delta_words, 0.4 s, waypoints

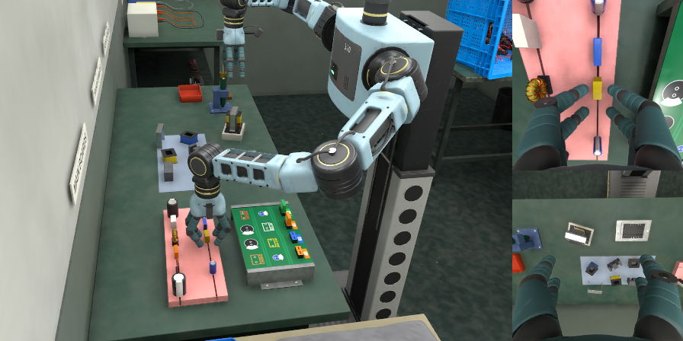R -51 549 1521, 0 100 0, 19 0 -98, 112, tips 19 -66 131, 19 66 131, -19 66 131, -19 -66 131. L -87 785 957, 0 100 0, 98 0 19, 25, tips 18 21 131, 19 -20 131, -19 -20 131, -19 21 131. Base. Camera 826, 2 52 85, 100 -4 0

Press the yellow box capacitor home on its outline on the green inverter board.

R right 1 tipaway 0 L down 4 near 2 close 17t500492500i500510500m500507500r500492500 B500500500
